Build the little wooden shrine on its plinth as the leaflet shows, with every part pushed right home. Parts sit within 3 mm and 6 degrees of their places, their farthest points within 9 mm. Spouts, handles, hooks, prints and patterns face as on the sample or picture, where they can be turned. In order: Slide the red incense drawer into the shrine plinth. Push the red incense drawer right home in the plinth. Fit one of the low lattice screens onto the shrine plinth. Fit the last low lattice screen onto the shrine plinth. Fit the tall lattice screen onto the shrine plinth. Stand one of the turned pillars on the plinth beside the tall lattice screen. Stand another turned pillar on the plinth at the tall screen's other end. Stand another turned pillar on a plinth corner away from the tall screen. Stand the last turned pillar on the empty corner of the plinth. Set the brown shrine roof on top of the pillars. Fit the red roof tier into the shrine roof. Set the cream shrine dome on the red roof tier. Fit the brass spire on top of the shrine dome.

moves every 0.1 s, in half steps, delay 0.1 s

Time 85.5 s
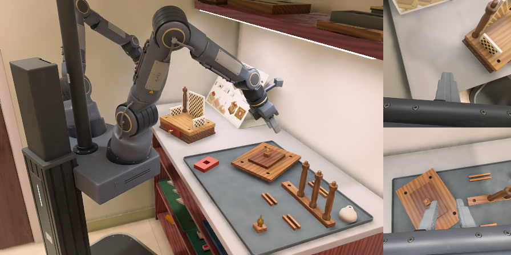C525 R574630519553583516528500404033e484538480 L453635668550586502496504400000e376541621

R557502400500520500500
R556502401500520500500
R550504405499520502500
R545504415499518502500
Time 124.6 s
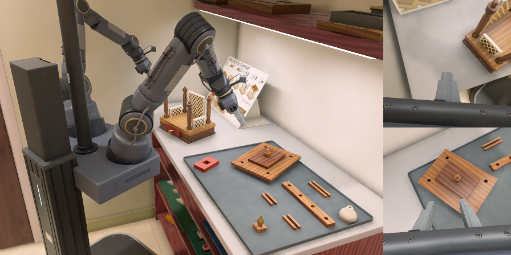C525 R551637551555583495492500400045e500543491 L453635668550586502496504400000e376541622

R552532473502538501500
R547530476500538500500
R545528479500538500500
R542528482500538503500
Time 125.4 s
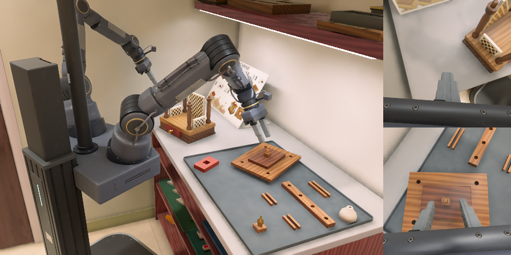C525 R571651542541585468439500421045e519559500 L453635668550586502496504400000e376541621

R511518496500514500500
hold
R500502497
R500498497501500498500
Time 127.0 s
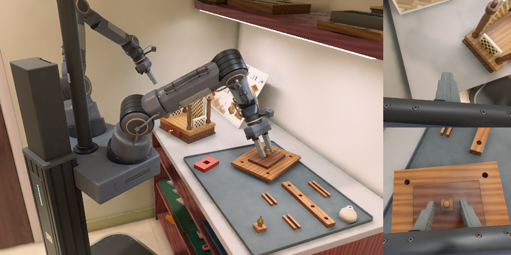C525 R574667541538586465432500427045e527570504 L453635668550586502496504400000e376541621

R498498499502500501460
R498498499502500501460
R498498499500500500460
hold
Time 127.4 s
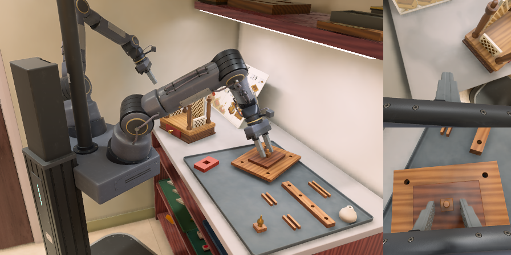C525 R574667541537586465432500427039e527570504 L453635668550586502496504400000e376541621

R497498500500500500468
hold
R498496499
R498484499
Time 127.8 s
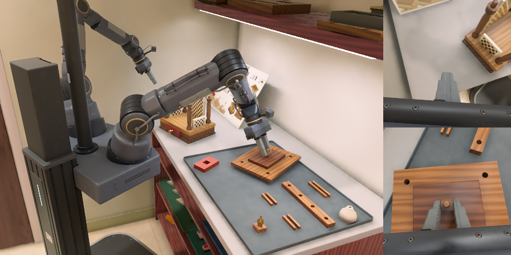C525 R574667541537586465432500427022e527570504 L453635668550586502496504400000e376541621

R498468499
R498460499
R499462502
R499476502
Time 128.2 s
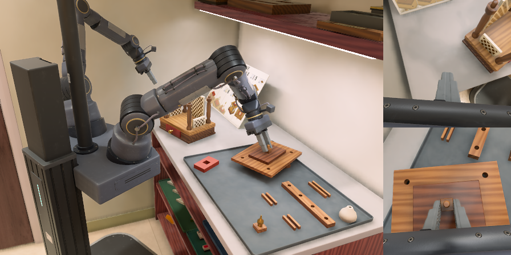C525 R574661541537586465432500427022e525567503 L453635668550586502496504400000e376541621

hold
hold
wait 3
R497498498
hold
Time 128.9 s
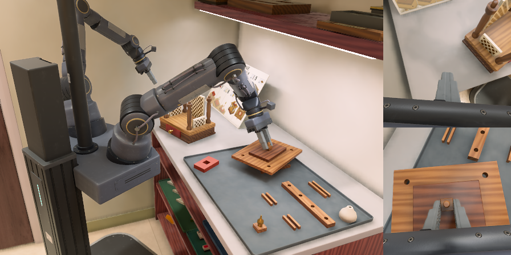C525 R574659542537586465432500427022e524566503 L453635668550586502496504400000e376541621

hold
hold
R493482502498496499500
R484468508498492499500
R465448518500484497500
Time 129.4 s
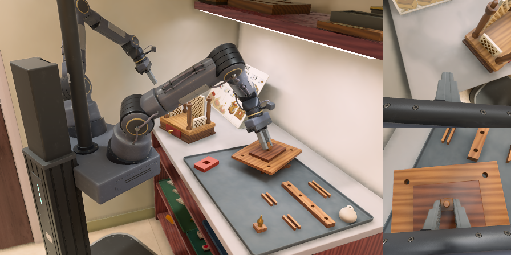C525 R574659541538586465433500426022e524565503 L453635668550586502496504400000e376541621

R449434529498474496500
R436424539498466496500
R429426544497464498500e456454488
R426430548498462499500e459460490
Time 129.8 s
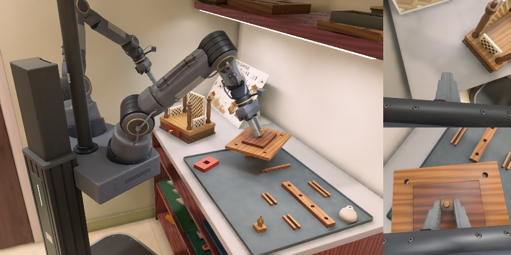C525 R564646548546585472448500415022e515554501 L453635668550586502496504400000e376541621

R424432554498462499500e459462493
R425436558500462497500
R426442561501462498500
R424444567500462500500
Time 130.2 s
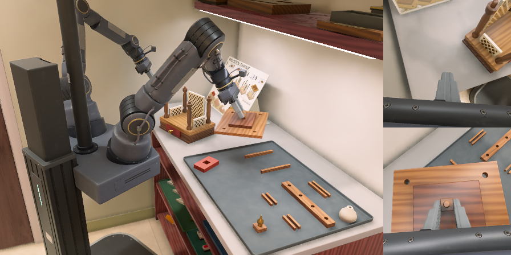C525 R548631559553583485474500404022e506546499 L453635668550586502496504400000e376541621

R424450570500464500500
R423454574500462500500
R422458576500462500500e504502524
R425466578500464500500
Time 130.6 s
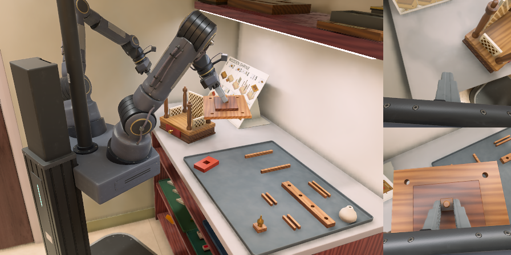C525 R531621575555583501503500400022e501542501 L453635668550586502496504400000e376541621

R424474583502462501500
R423480587500462503500
R426486587500462503500
R426496587500462503500e521524570
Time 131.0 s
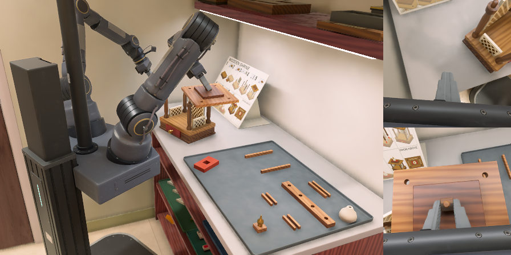C525 R514615593552584516531500405022e504544511 L453635668550586502496504400000e376541621

R427504588499462502500e520530575
R434512583499464502500e514532575
R444520570500470503500
R463520547502480501500
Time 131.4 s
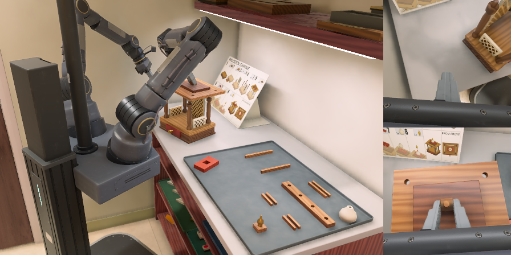C525 R499616612544585529556499417022e508550527 L453635668550586502496504400000e376541621

R479518527500488500500
R491510508
hold
hold
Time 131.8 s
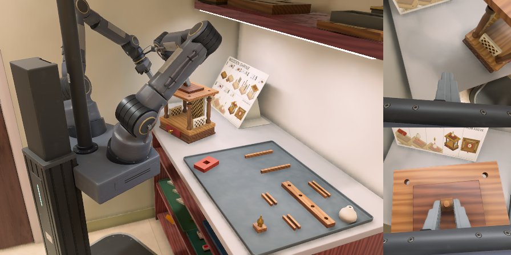C525 R493620620540586533565499424022e508554534 L453635668550586502496504400000e376541621

hold
R500496497
hold
R500496497
R501496496
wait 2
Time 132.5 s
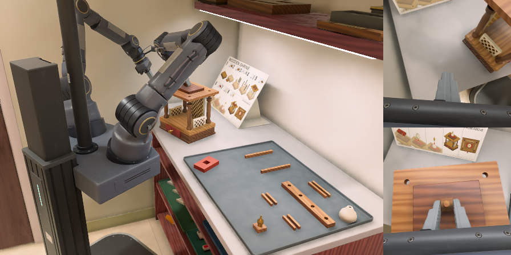C525 R494620620540586533565499424022e508554534 L453635668550586502496504400000e376541621

hold
R498502499
R498510499
R498512499
R498512499
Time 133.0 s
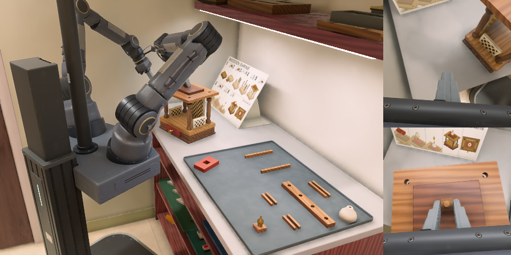C525 R494622620540586533564499424022e509554534 L453635668550586502496504400000e376541621

R500512497
R500514497
R502518494498500499500
R501522496
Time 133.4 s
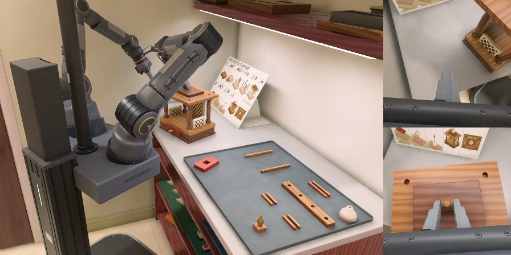C525 R494625620539585534564502423022e509555535 L453635668550586502496504400000e376541621

R498522496
R501520496498500503500
R502518494
hold
hold
